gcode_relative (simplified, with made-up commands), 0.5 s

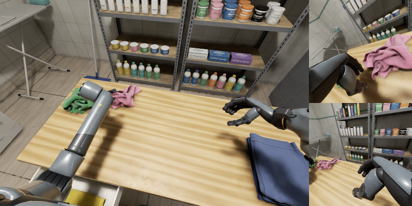R 473 -220 1053, 0 65 -76, 100 1 0, 45, tips 16 16 123, 26 77 125, 6 78 124, -15 78 121. L 599 370 879, 0 1 -100, -82 -57 0, 33, tips 17 -23 123, 26 -72 125, 6 -72 125, -15 -72 121. Base. Head 8 50. Camera 126 11 1496, 64 9 -77, 14 -99 0

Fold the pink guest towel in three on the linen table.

T1 G91 G1 X0.0 Y0.0 Z0.0 A0.0 B0.0 C0.0 S45.2
T2 G91 G1 X2.4 Y-1.3 Z-11.2 A-0.4 B-0.1 C19.5 S30.0
T2 M100 (thumb) 0.0 -1.7 -0.3
T2 M100 (index) -0.2 2.1 0.0
T2 M100 (middle) 0.0 0.9 0.0
T2 M100 (ring) 0.1 1.1 0.0
